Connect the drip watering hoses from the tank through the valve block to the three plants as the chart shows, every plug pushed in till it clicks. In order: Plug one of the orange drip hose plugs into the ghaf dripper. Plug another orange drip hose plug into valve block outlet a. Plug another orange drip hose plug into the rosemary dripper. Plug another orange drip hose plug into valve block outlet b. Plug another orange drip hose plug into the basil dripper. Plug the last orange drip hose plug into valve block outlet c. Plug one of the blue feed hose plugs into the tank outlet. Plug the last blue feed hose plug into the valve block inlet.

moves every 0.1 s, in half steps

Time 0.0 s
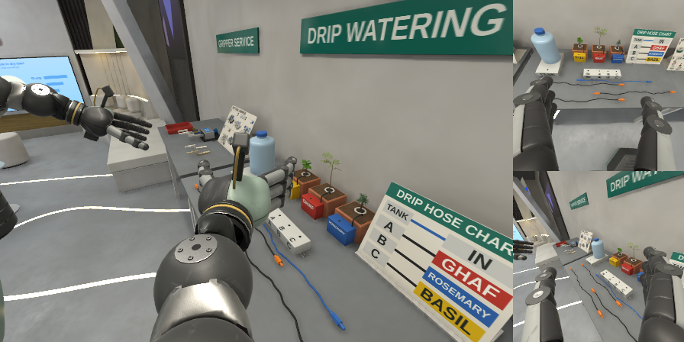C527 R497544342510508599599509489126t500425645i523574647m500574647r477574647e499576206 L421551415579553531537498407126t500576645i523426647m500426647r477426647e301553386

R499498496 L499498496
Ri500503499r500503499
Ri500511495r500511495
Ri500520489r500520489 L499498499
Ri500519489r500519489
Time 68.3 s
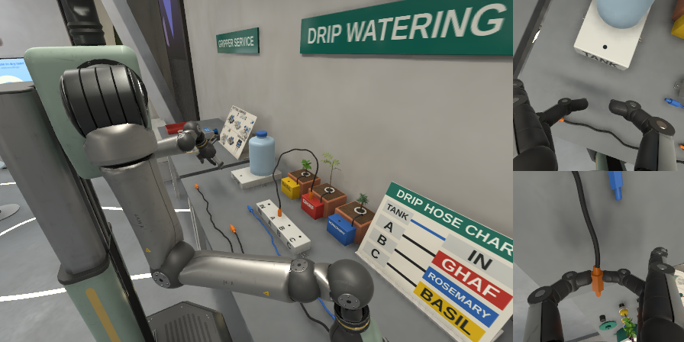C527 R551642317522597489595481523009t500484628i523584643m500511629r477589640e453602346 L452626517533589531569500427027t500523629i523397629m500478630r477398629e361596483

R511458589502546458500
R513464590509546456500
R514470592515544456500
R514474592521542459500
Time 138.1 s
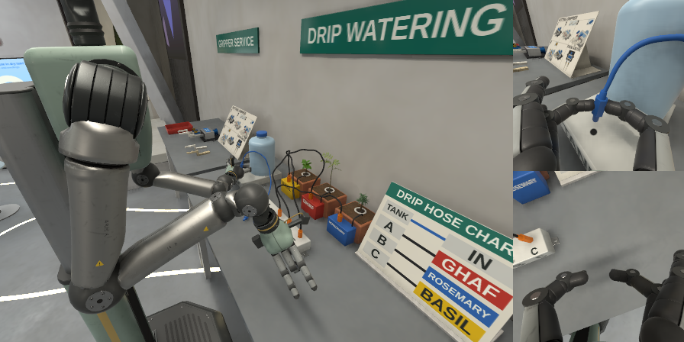C527 R525626369545589507516500401028t500477629i523603629m500522631r477601631e423599331 L480637540527510596596501472010t500516628i523422644m500488629r477412641e393603456

hold
hold
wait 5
L496504499498500493500
L493510496498500487500
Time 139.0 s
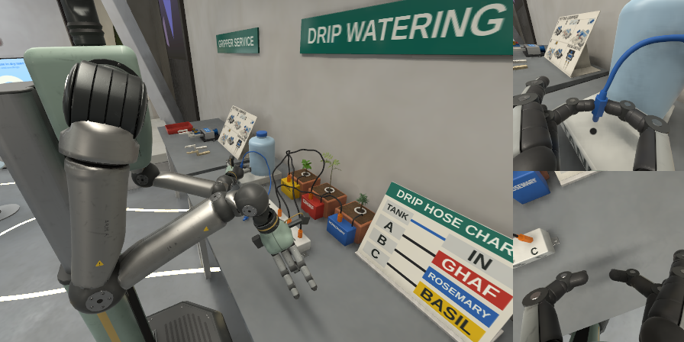C527 R525626369545589507516500401028t500477629i523603629m500522631r477601631e423599331 L480638540528510596596498472010t500516628i523422644m500488629r477412641e393603456

L491516494500500483500i500501501m500518491
L493518496498500482500
L493516499498500484500
L494514500500500489500
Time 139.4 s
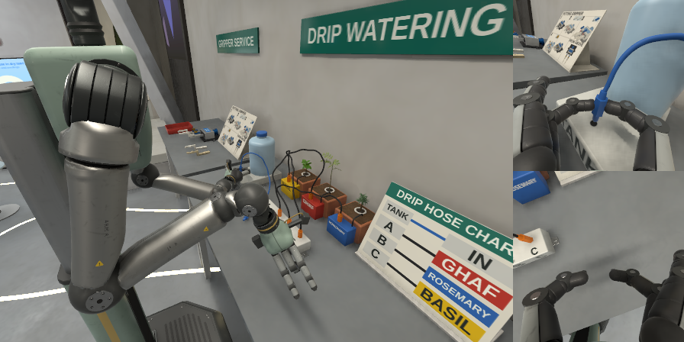C527 R525626369545589507516500401028t500477629i523603629m500522631r477601631e423599331 L478642539529507596595486473010t500516628i523422645m500488629r477412641e393603455

L497512503
L500510506
L500510506
L500510503
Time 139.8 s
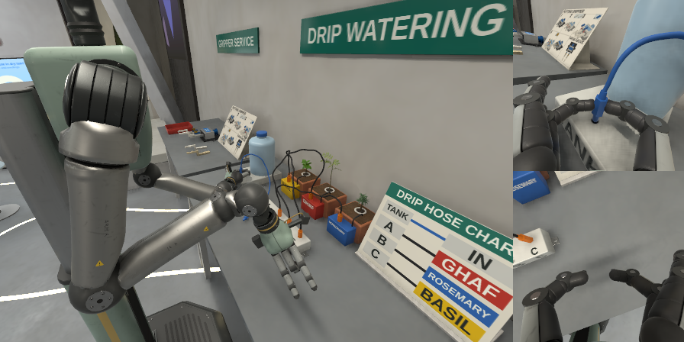C527 R525626369545589507516500401028t500477629i523603629m500522631r477601631e423599331 L478644540529506596595485472010t500516628i523422645m500488629r477412641e395603455

L499508501
L499506499
L497506497
L496508496
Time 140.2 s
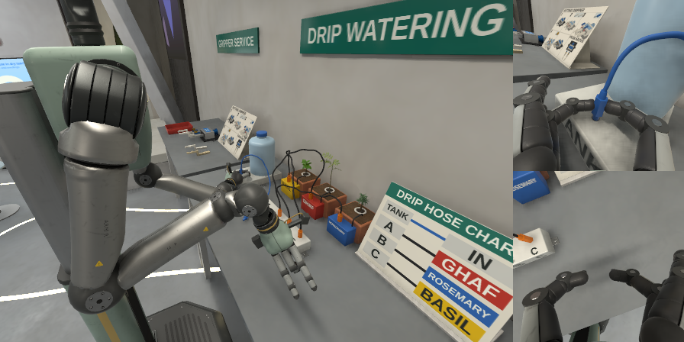C527 R525626369545589507516500401028t500477629i523603629m500522631r477601631e423599331 L478645540529506596595485472010t500516628i523422645m500488629r477412641e396603455

hold
L499504499
hold
hold
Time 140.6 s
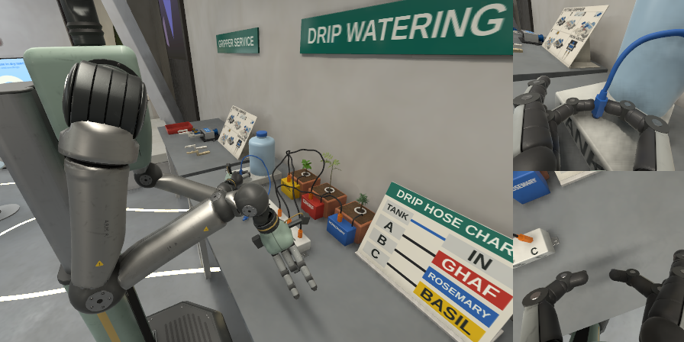C527 R525626369545589507516500401028t500477629i523603629m500522631r477601631e423599331 L478646539529506596595485473010t500516628i523422645m500488629r477412641e396603454

hold
L497502497497500500500
L497506497496500501500
L497510497
